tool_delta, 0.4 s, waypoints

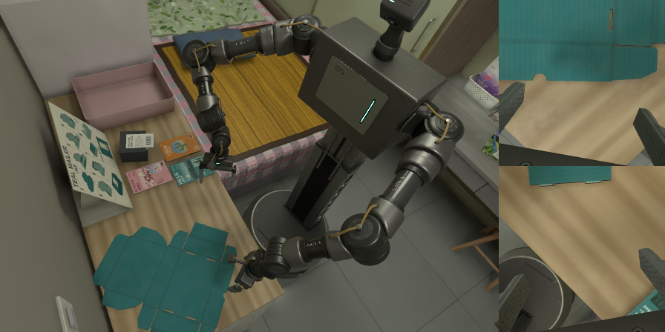R 23 1095 672, 1 94 -33, -100 3 7, 110. L 123 1124 323, -27 96 13, 45 1 89, 110. Base. Camera 1227, 11 82 57, 99 -14 0

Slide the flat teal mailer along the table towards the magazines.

R501504503501500500500 L502498504500500500500 B595496449
